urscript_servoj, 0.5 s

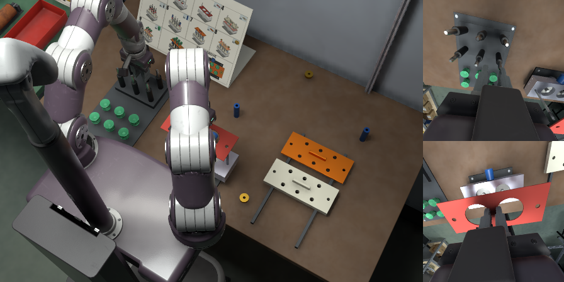R joints -33 26 32 104 -1 18 34, 347 -4 209, 0 -1 -100, 0 -100 1, 13. L joints 14 43 26 89 0 21 -13, 450 284 158, 0 0 -100, 1 -100 0, 25. Torso joints 918. Base. Camera -250 -457 1573, 38 26 -89, 52 -85 -3
servoj([-0.5776, 0.4452, 0.5651, 1.8156, -0.0218, 0.3136, 0.5951]) # right
rq_move(220) # right
servoj([0.2367, 0.7463, 0.4620, 1.5602, -0.0048, 0.3740, -0.2269]) # left
rq_move(186) # left
set_torso([0.918])
set_base([0.000, 0.000, 0.0000])

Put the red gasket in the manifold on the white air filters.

servoj([-0.5780, 0.4466, 0.5637, 1.8135, -0.0212, 0.3171, 0.5863]) # right
rq_move(245) # right
servoj([0.2027, 0.7502, 0.4758, 1.5679, 0.0045, 0.3482, -0.2040]) # left
